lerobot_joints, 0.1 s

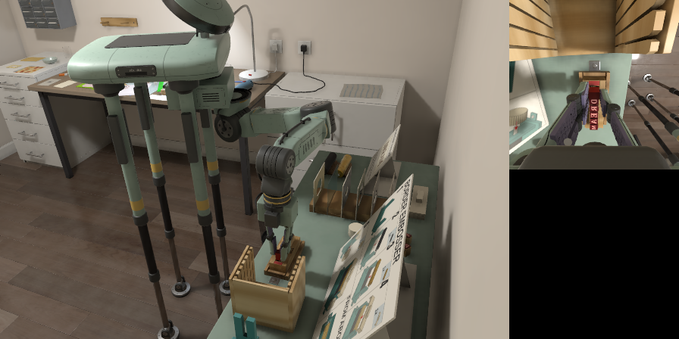R joints 32 105 86 81 -104 -96 -5, 382 -555 72, 0 0 -100, -94 34 0, 18. Torso joints 553. Base. Camera 405 -1345 760, -8 86 -50, 100 5 -6
{"j1.pos": 32.4, "j2.pos": 105.3, "j3.pos": 85.8, "j4.pos": 80.9, "j5.pos": -104.4, "j6.pos": -96.4, "j7.pos": -4.9, "grip.pos": 15, "t1.pos": 553.3, "forward.pos": 0.0, "left.pos": 0.0, "turn_left.pos": 0.0}

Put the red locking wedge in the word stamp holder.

{"j1.pos": 32.4, "j2.pos": 105.1, "j3.pos": 85.9, "j4.pos": 81.0, "j5.pos": -104.2, "j6.pos": -96.2, "j7.pos": -5.0, "grip.pos": 11, "t1.pos": 553.3, "forward.pos": -0.2, "left.pos": 0.0, "turn_left.pos": 0.0}
